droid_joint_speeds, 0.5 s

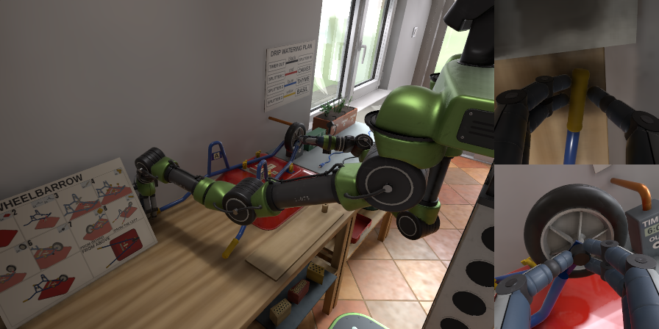R joints 24 -8 131 -104 63 -122, 574 -280 178, 98 -3 -20, -9 -94 -33, 10, tips 0 -12 143, 12 16 147, -12 15 147. L joints 11 55 45 11 -64 153, 803 355 32, -4 12 -99, 97 -22 -6, 18, tips 0 20 145, 12 -14 146, -12 -15 146. Torso joints 462. Base. Camera -49 811 730, 57 -67 -48, -76 -66 1

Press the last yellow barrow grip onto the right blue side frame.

[0.00, 0.00, 0.00, 0.00, 0.00, 0.00, 1.00, 0.000, -0.002, 0.002, 0.000, 0.002, 0.000, 0.000, 0.002, 0.002, -0.01, 0.00, 0.01, 0.00, 0.00, 0.01, 0.88, 0.000, -0.004, 0.003, 0.000, 0.000, 0.000, 0.000, 0.000, 0.000, 0.000, 0.000, 0.000, 0.000]
